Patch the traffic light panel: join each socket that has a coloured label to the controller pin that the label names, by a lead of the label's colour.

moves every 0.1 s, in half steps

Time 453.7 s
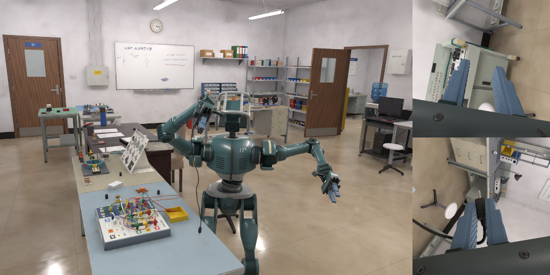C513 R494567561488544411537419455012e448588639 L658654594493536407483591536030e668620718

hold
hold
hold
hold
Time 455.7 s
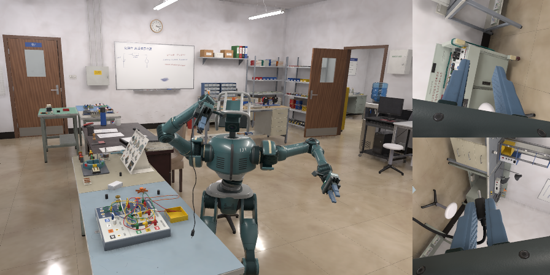C513 R494567561488544411537419455012e448588639 L658654594493536407483591536030e668620718

hold
hold
hold
hold
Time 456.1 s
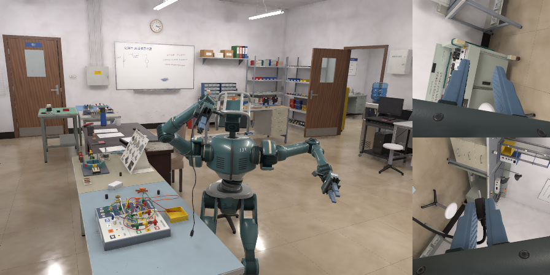C513 R494567561488544411537419455012e448588639 L658654594493536407483591536030e668620718

R511514488503500503500
R522534474506502503500
R530566462510504504500
R527592462513506507500
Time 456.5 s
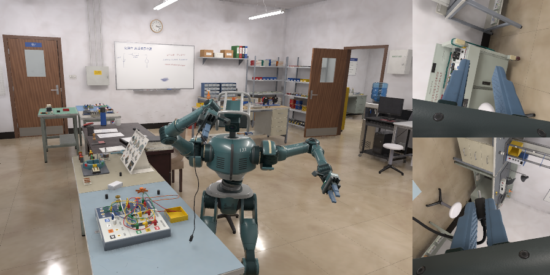C513 R499577555485549414538422450012e452589636 L658654594493536407483591536030e668620718

R498604479517508508500
R463604499520508508500
R426588516521508506500
R406570525521510506500
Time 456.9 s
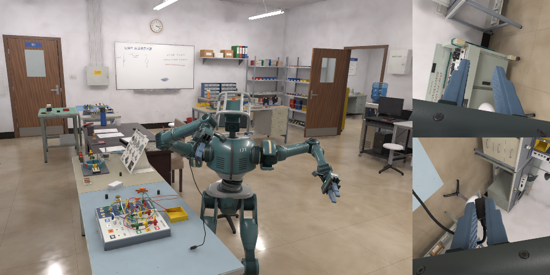C513 R489597556477559422539432437012e447597635 L658654594493536407483591536030e668620718

R398562528523512508500
R398562528524514506500
R399564526523516502500
R402570526520518499500
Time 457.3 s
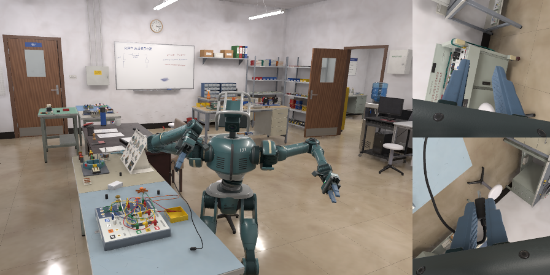C513 R467611561468570436533445423012e435603640 L658654594493536407483591536030e668620718

R405574526518520498500
R406576525518522495500
R409578525520526494500
R412580525522528494500
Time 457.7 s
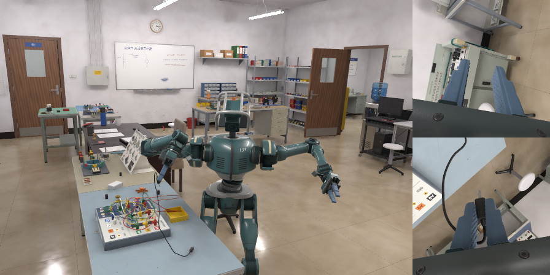C513 R447627567461579453517456412012e425610646 L658654594493536407483591536030e668620718

R414580522527530495500
R414578522528530496500
R417576521530532500500
R417576521531532504500
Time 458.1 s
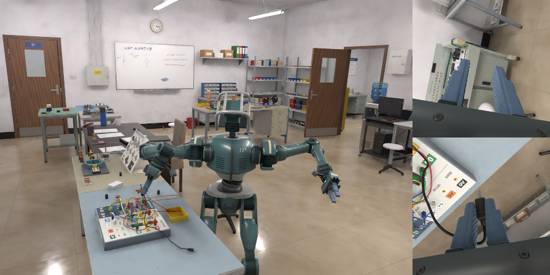C513 R429644571454587481495476403012e423616648 L658654594493536407483591536030e668620718

R419578520530532509500
R417580521529530513500
R420582521525526517500
R421586520522524518500
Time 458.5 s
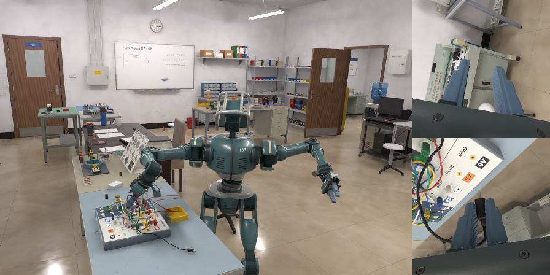C513 R411662576445583509475494403012e425621644 L658654594493536407483591536030e668620718

R433594517518520516500
R444602513515514514500
R465600508507508510500
R483590503
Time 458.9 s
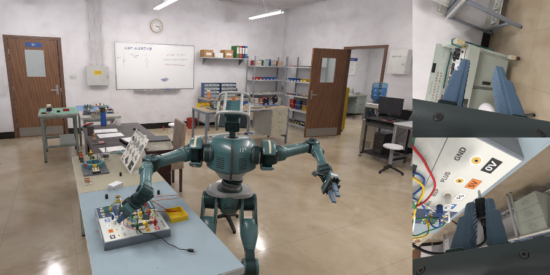C513 R401683578439576522466500406012e428630641 L658654594493536407483591536030e668620718

R496568502
R500546500
R500522500
hold
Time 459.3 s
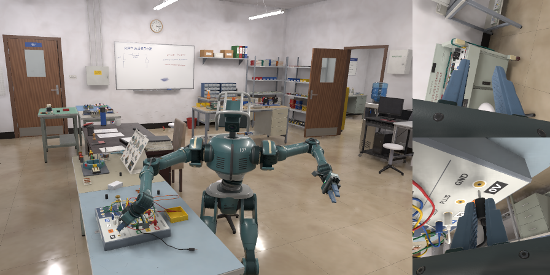C513 R400691578439576521466500406012e428635640 L658654594493536407483591536030e668620718

hold
hold
hold
R500500500
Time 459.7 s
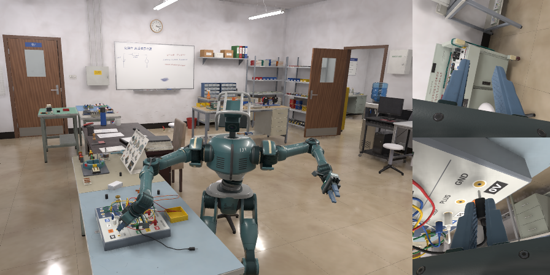C513 R400691578439576521467500406012e428635640 L658654594493536407483591536030e668620718

hold
hold
hold
R499506499
R494510497
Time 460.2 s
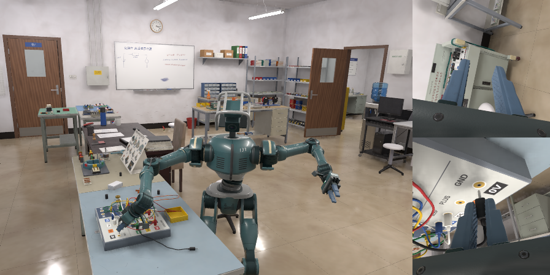C513 R400692578439576521466500406012e428635640 L658654594493536407483591536030e668620718

R496510499
R499508499
R500508500
R500510500
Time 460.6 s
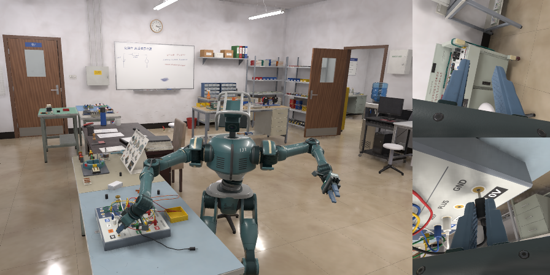C513 R400694578439576521467500406012e429636640 L658654594493536407483591536030e668620718

R500510500
R500512500
R500510500
hold
